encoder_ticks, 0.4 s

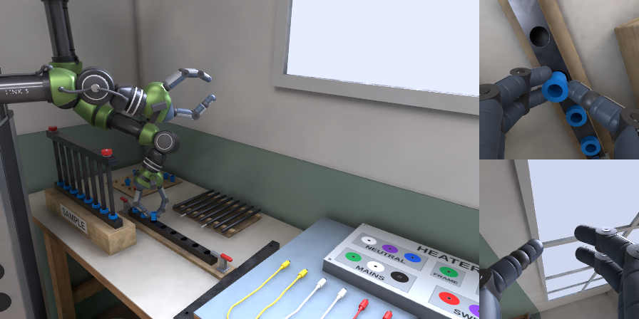R joints 0 -48 141 -1 -28 1, 404 -222 502, 97 0 25, -25 0 97, 30, tips 0 -24 146, 12 23 147, -12 23 147. L joints -30 -5 77 23 -101 24, 296 32 67, 5 -15 -99, -100 1 -6, 14, tips 0 15 143, 12 -15 146, -12 -17 146. Torso joints 831. Base. Camera 191 -1000 619, 34 88 -34, 94 -35 3
2046,1500,3652,2040,1728,2057,30,0,-24,146,12,23,147,-12,23,147,1708,1988,2923,2313,896,2325,14,0,15,143,12,-15,146,-12,-17,146,831,0,0,2048

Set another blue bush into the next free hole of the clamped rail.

2045,1500,3652,2040,1729,2058,30,0,-24,146,12,23,147,-12,23,147,1699,1970,2938,2311,926,2329,0,0,-7,133,12,6,136,-12,6,136,831,0,0,2048
